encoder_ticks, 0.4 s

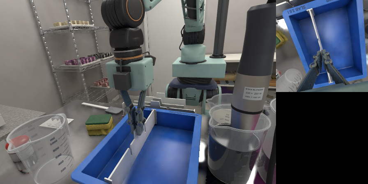R joints -3 50 -21 70 18 63 -19, 637 -93 100, -1 0 -100, 0 100 0, 3. Torso joints 431. Base. Camera 931 62 334, -84 -40 -37, -40 91 -9
2013,2622,1809,2843,2252,2769,1833,3,431,0,0,2048

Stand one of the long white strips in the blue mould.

2015,2633,1813,2847,2255,2752,1832,0,431,0,0,2048
